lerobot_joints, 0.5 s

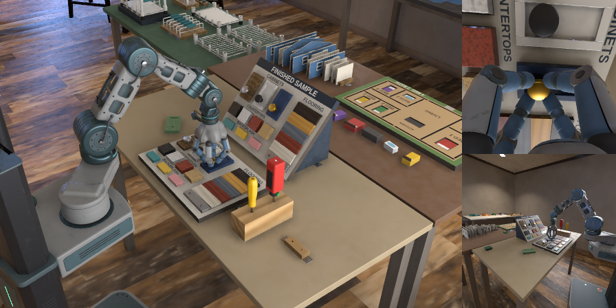R joints -37 56 29 107 0 43 35, 555 -26 53, 0 0 -100, 59 -81 0, 23, tips 0 -22 156, 21 0 157, 0 21 156, -21 0 158. Torso joints 575. Base. Camera -487 -1103 1137, 59 56 -58, 68 -73 -1
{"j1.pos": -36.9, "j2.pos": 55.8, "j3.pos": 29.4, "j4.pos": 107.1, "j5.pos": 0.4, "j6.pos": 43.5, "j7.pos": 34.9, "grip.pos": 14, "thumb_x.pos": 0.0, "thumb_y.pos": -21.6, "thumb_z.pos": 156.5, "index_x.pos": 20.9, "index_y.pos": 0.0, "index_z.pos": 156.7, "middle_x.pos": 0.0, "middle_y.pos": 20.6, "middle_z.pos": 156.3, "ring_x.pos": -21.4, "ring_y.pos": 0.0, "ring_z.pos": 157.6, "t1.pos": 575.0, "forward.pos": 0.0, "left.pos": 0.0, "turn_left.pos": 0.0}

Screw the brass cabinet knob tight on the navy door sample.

{"j1.pos": -42.1, "j2.pos": 62.3, "j3.pos": 31.2, "j4.pos": 103.9, "j5.pos": 0.1, "j6.pos": 44.7, "j7.pos": 99.0, "grip.pos": 5, "thumb_x.pos": 0.0, "thumb_y.pos": -6.5, "thumb_z.pos": 149.3, "index_x.pos": -3.7, "index_y.pos": 0.0, "index_z.pos": 143.2, "middle_x.pos": 0.0, "middle_y.pos": -3.0, "middle_z.pos": 143.8, "ring_x.pos": 6.1, "ring_y.pos": 0.0, "ring_z.pos": 143.0, "t1.pos": 574.6, "forward.pos": 0.0, "left.pos": 0.0, "turn_left.pos": 0.0}
